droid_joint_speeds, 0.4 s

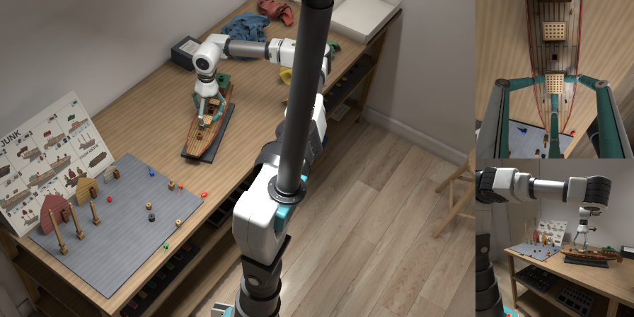R joints 69 79 -79 87 -95 79 27, 467 -494 97, 0 -1 -100, -95 31 0, 42, tips 0 -29 199, 24 14 199, -22 12 199. Torso joints 406. Base. Camera -233 734 1524, 27 -59 -76, -89 -46 5

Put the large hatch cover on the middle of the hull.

[-0.01, 0.01, 0.00, 0.00, 0.02, -0.02, -0.01, 0.72, 0.000, -0.014, 0.000, 0.010, 0.007, 0.001, -0.010, 0.006, 0.000, 0.000, 0.000, 0.000, 0.000]
